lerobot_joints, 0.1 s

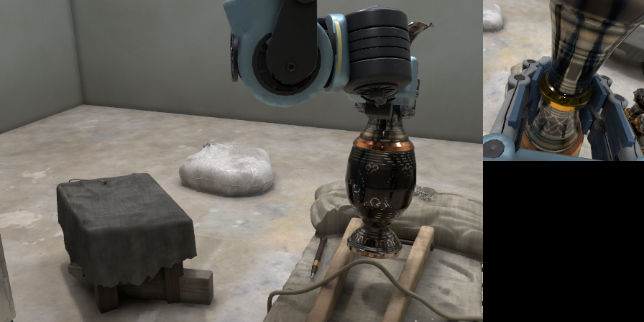R joints -27 57 161 63 67 100, 828 532 305, -4 91 -42, 100 5 0, 43. Camera 931 -268 500, -37 86 -35, 92 39 -2
{"j1.pos": -27.5, "j2.pos": 56.7, "j3.pos": 161.3, "j4.pos": 63.0, "j5.pos": 67.2, "j6.pos": 100.1, "grip.pos": 36}

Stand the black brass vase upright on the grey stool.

{"j1.pos": -28.3, "j2.pos": 55.2, "j3.pos": 159.7, "j4.pos": 66.6, "j5.pos": 65.8, "j6.pos": 99.0, "grip.pos": 28}
